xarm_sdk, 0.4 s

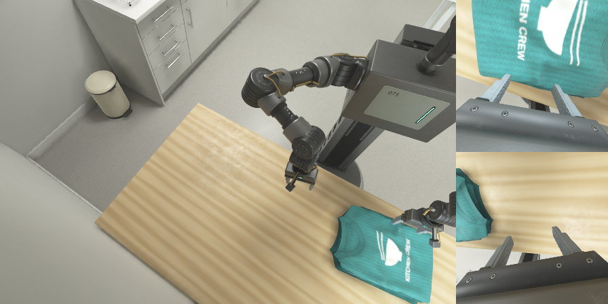R 477 -249 971, 0 17 -98, 1 -98 -17, 80. L 447 209 884, 0 0 -100, 0 -100 0, 85. Base. Camera 911 -365 1937, -42 -19 -89, -39 92 -1
right.set_servo_cartesian([477.0, -249.1, 971.4, -170.0, 0.0, 0.4])
right.set_gripper_position(617)
left.set_servo_cartesian([446.7, 209.4, 884.0, -179.9, 0.2, 0.2])
left.set_gripper_position(657)
base.move(0.0, 0.0, 0.0)

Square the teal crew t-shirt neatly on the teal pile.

right.set_servo_cartesian([477.1, -249.1, 971.6, -169.9, 0.0, 0.4])
left.set_servo_cartesian([448.9, 205.4, 860.2, -180.0, 0.0, 0.3])
left.set_gripper_position(600)
base.move(0.2, 0.0, 0.0)
